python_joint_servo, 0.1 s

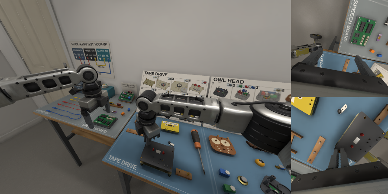R joints 90 -6 -95 79 90 -86 -52, 395 108 59, 1 -1 -100, -69 -72 0, 8. L joints 104 73 -97 111 96 -94 -53, 394 339 132, 0 0 -100, 100 -2 0, 102. Torso joints 359. Base. Camera 126 28 438, 83 27 -49, 31 -95 0
right.servo_j([1.568, -0.097, -1.652, 1.373, 1.576, -1.499, -0.904])
right.gripper.move(0.008)
left.servo_j([1.818, 1.267, -1.699, 1.931, 1.677, -1.644, -0.927])
left.gripper.move(0.102)
torso.move(0.359)
base.move(0.000, 0.000, 0.000)

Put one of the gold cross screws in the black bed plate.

right.servo_j([1.596, -0.100, -1.664, 1.368, 1.612, -1.493, -0.395])
right.gripper.move(0.000)
left.servo_j([1.882, 1.262, -1.754, 1.926, 1.698, -1.643, -0.929])
torso.move(0.353)
